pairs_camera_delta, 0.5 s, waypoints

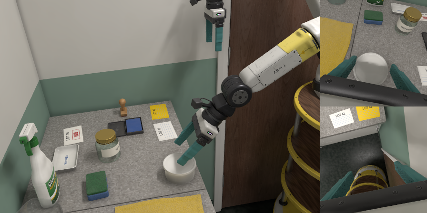R 219 -259 1232, 7 86 50, -16 -48 86, 110. L 66 142 964, -58 72 38, -4 -50 87, 91. Camera 707, -7 -86 -50

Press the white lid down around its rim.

R: position x=+1 y=-1 z=+0 | L: position x=-3 y=+33 z=+19 rotation rx=+0.0 ry=-0.2 rz=+0.3 grip=-3
